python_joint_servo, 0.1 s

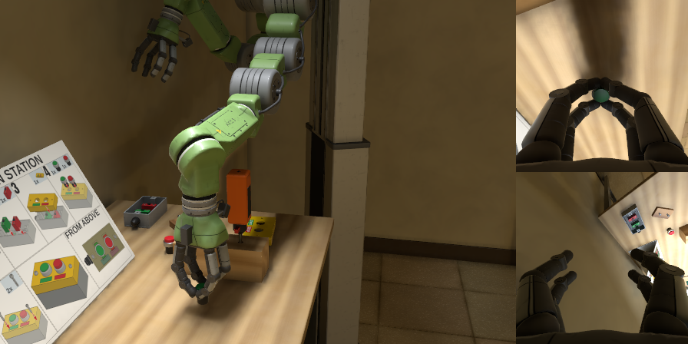R joints -31 -37 96 83 117 149 29, 427 3 354, 42 21 -88, -49 87 -3, 84, tips 18 -50 147, 18 50 147, -18 50 147, -18 -50 147. L joints 59 34 28 25 33 -104 -68, 367 684 59, 0 0 -100, -75 66 0, 0, tips 19 4 146, 18 -9 146, -18 -9 146, -18 6 146. Torso joints 818. Base. Camera 452 1602 579, -19 -93 -31, -98 20 0
right.servo_j([-0.546, -0.650, 1.668, 1.440, 2.039, 2.594, 0.513])
right.gripper.move(0.084)
right.move_thumb(0.018, -0.050, 0.147)
right.move_index(0.018, 0.050, 0.147)
right.move_middle(-0.018, 0.050, 0.147)
right.move_ring(-0.018, -0.050, 0.147)
left.servo_j([1.036, 0.592, 0.485, 0.434, 0.570, -1.821, -1.185])
left.gripper.move(0.000)
left.move_thumb(0.019, 0.004, 0.146)
left.move_index(0.018, -0.009, 0.146)
left.move_middle(-0.018, -0.009, 0.146)
left.move_ring(-0.018, 0.006, 0.146)
torso.move(0.818)
base.move(0.000, 0.000, 0.000)

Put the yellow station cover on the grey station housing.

right.servo_j([-0.544, -0.651, 1.668, 1.441, 2.040, 2.594, 0.513])
left.servo_j([1.016, 0.504, 0.673, 0.462, 0.668, -1.977, -1.113])
left.move_thumb(0.019, -0.003, 0.142)
left.move_index(0.018, 0.002, 0.141)
left.move_middle(-0.018, 0.003, 0.140)
left.move_ring(-0.018, -0.006, 0.140)
